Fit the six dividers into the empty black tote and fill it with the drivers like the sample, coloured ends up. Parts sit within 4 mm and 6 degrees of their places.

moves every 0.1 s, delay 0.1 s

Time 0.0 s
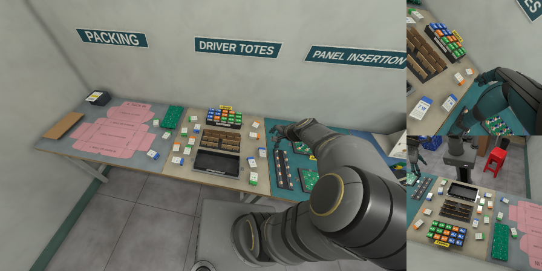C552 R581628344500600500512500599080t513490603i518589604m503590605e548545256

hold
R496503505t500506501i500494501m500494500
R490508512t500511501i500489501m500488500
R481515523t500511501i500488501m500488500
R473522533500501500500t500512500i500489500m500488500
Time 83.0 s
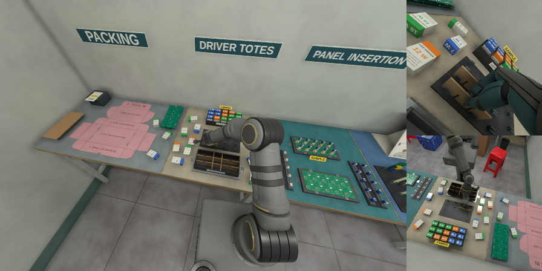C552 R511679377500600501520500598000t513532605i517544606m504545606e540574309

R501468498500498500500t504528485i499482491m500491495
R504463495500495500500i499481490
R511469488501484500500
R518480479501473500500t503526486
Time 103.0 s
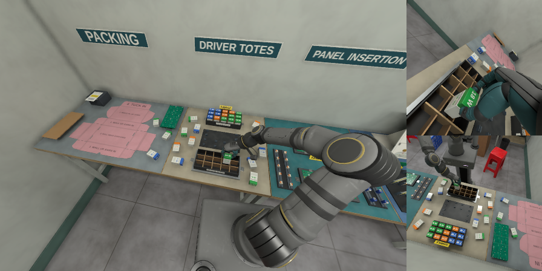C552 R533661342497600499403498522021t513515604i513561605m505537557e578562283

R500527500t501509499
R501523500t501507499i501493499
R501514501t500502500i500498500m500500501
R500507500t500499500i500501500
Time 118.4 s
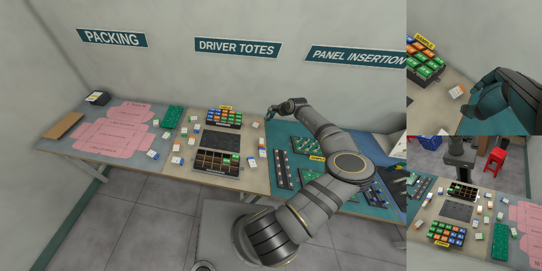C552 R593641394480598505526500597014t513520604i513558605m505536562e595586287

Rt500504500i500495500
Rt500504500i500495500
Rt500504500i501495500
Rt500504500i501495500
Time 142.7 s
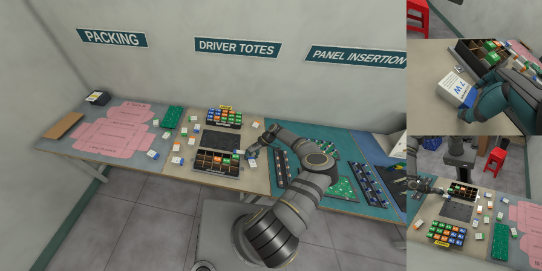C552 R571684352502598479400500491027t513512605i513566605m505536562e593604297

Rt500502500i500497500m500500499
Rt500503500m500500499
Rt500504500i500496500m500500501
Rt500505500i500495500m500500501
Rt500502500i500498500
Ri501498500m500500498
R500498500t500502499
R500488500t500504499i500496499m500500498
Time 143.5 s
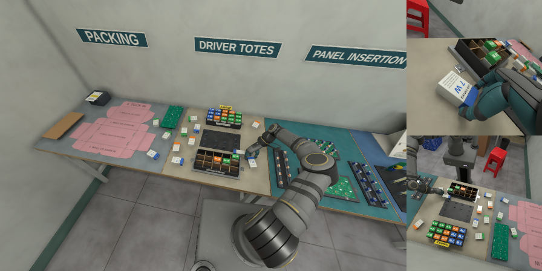C552 R571684352502598479400501491022t513515605i513563606m505536561e593604297

R500476500m500500498
R500461500
R500451500501500500500e503475489
R498443500502501500500
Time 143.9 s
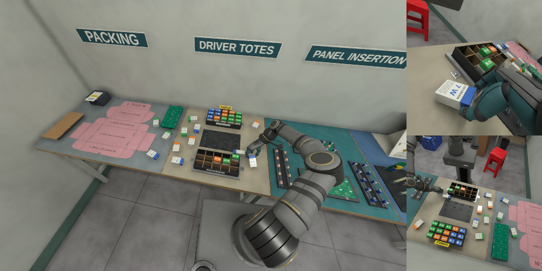C552 R571675352502598479400501491021t513515604i512562605m505536559e593600296

R493441499504503501500
R476450497507505501500
R458463495509507501500
R443479494510508500500
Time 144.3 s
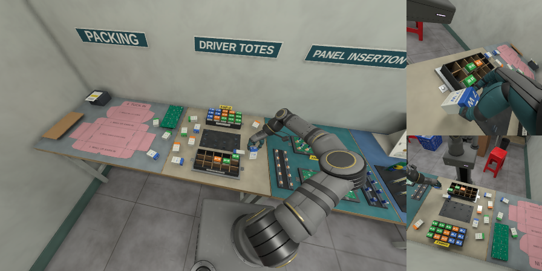C552 R566656352502599485400501495021t513515604i512562605m505536559e594588290

R437490494510509500500
R434496493510509500500
R434498493510508501500e491482494
R434499493510508500500e488482499
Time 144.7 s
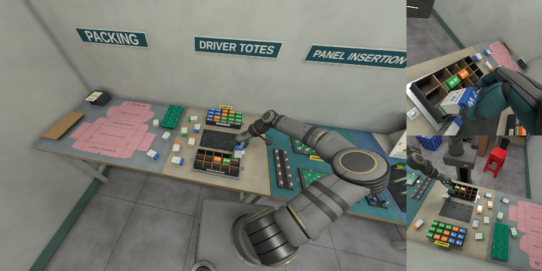C552 R545652350502600497400502506021t513515604i512562605m505536559e592578284

R434499494510508500500
R434499494510508500500
R437498495509508500500
R449498496508506500500
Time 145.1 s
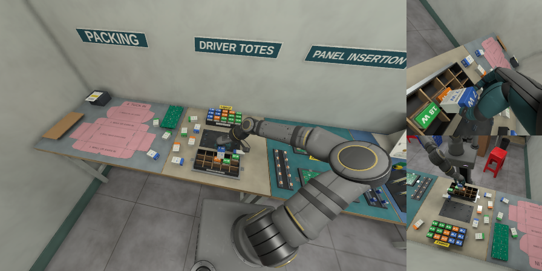C552 R522652348503600509401501515021t513515604i512562605m505536559e586571284

R462499497506505500500
R479499498
R491499499502501500500
hold
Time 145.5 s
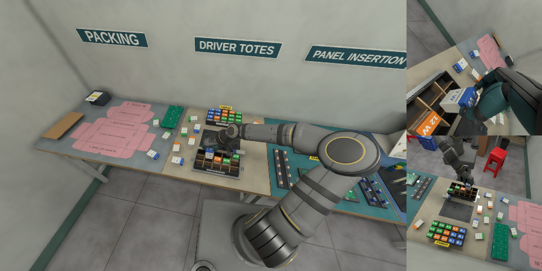C552 R509652347504599515402501521021t513515604i512562605m505536559e578565287

hold
hold
R499501500505500498500t500507499i501493499m500500499
R498504499509500495500t500509499i501491499m500500498
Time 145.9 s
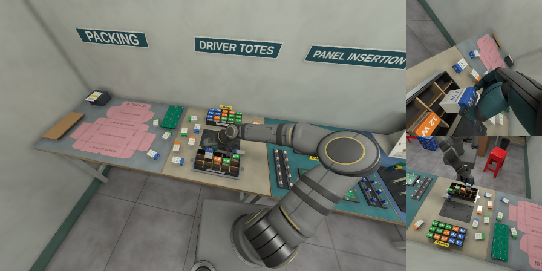C552 R509652347504599516402501521021t513515604i512562605m505536559e577564287

R497511498511500494500m500500497
R497519499509500495500
R499526499505500497500t501509499m500500497
R500529500
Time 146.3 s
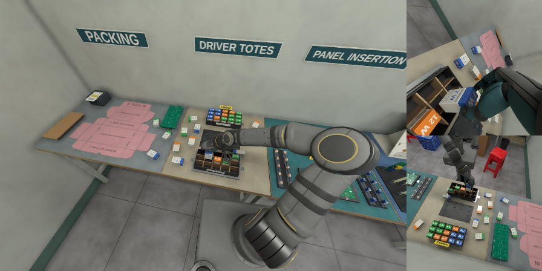C552 R508656348510596527402504521021t513516604i512562605m505536556e572561287

R501529500
R501527500m500501498
R501524500
R501521499t500506499i501493499
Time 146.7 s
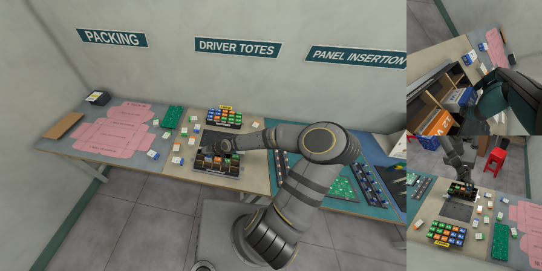C552 R508667347511595528402505521021t513516605i512562605m505537554e569563293

R501514500t500502500i500498500m500499501
Rt500499500i500501500
Rt500499500i500501500
Rt500498500i500502500
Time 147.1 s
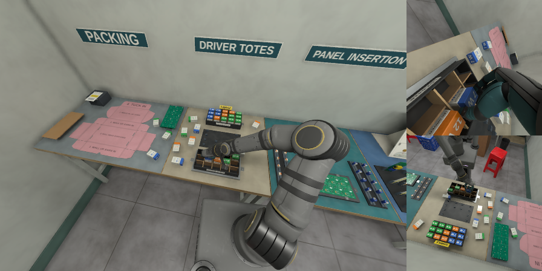C552 R508671347511595528402505521022t513515605i512563606m505536554e568566296

Rt500498500i500502500
Rt500498500
hold
hold
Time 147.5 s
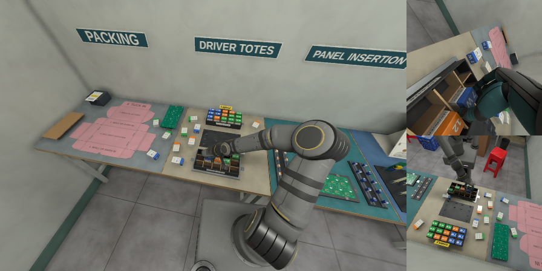C552 R508671347511595528402505521025t513513605i512565605m505536554e568566296

hold
R501489500500502500500
R502477501499505501500
R508464503497511501500
R515459505494517503500t500503500i501498500m500500508
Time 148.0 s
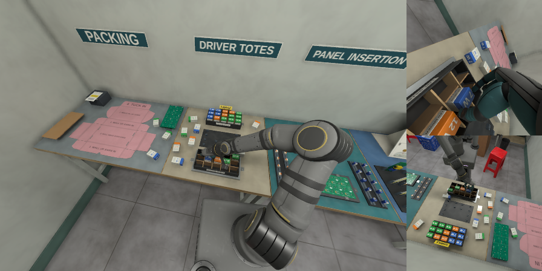C552 R508668347511595527403505523025t513513605i512565605m505536554e568564294

R528462509491525504500t500505499i501495499
R540470512490531506500t500503500i500498500
R550482515489536508500t500504500i500496500
R556491516490537509500t500499500i500501500
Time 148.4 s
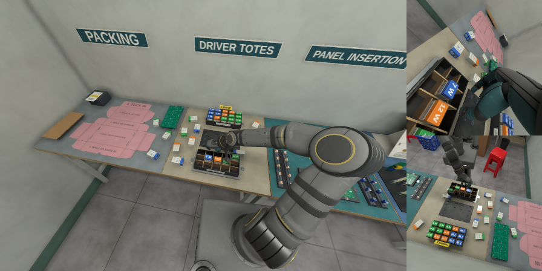C552 R517655350513598515412504548020t513516604i513562605m505536561e568557283

R558498516491538511500t500499500i500501500
R560500516492538511500
R559502516493538512500
R557505515495538513500
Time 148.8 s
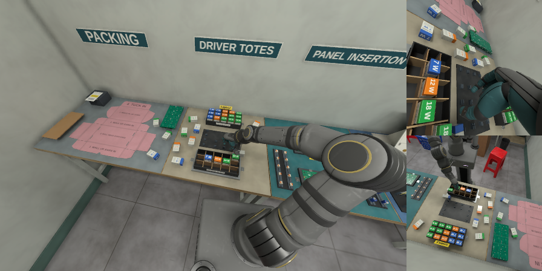C552 R536653354503600500442502581021t513516604i513563605m505536562e571556278

R552514513497537513500
R545525510498536513500
R534536508499532511500
R523541505500527509500
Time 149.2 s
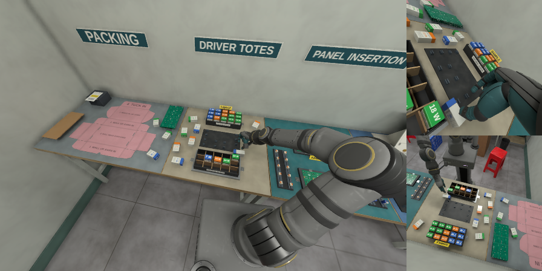C552 R554657359486599497484501599021t513516604i513563605m505536562e576559278

R512541502501521507500
R506536500501515505500
R502524500501509503500
hold
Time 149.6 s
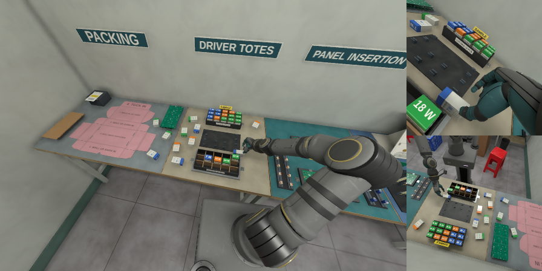C552 R560671360475597503512500599021t513516604i513563605m505536562e582566284

R500502500
hold
hold
R499507500
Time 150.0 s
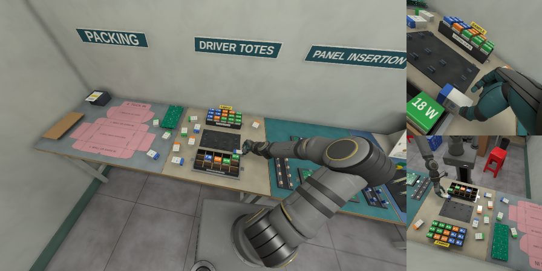C552 R560674360475597504516500599021t513516604i513563605m505536562e583568285

R499516500t500503500i500497500
R499522500
R500521500t500507499i500494499m500500498
R500514500t500504500i500496500m500500501
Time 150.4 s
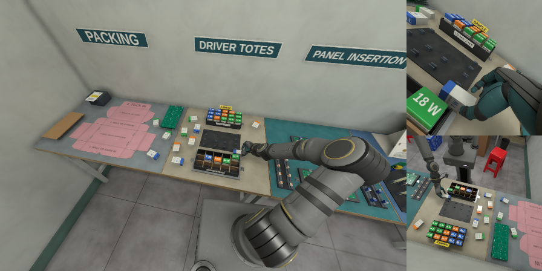C552 R560679360475597504516500599019t513517604i513561605m505536562e585571287

Rt500504500i500496500m500500501
Rt500498500i500497500
Rt500498500i500498500
Rt500503499i500497499m500500499
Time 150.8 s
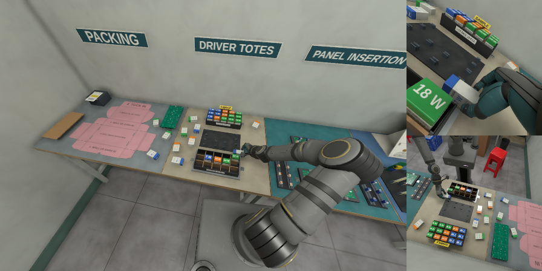C552 R560682360475597504516500599013t513521604i513558605m505536562e586574289

Rt501509498i501493498m500500498
Rm500500497
R501499500m500500497
R505498500t500507499m500500497
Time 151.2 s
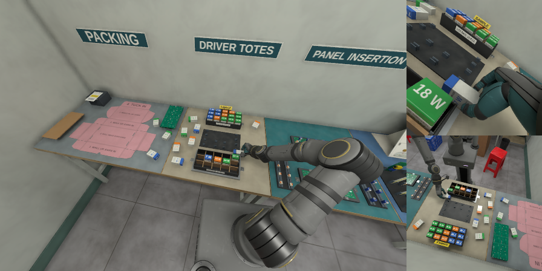C552 R560682360475597504516500599012t513521604i513556605m505536561e586574289

R511497499m500500497
R515497498
R516497497m500500497
R516498497
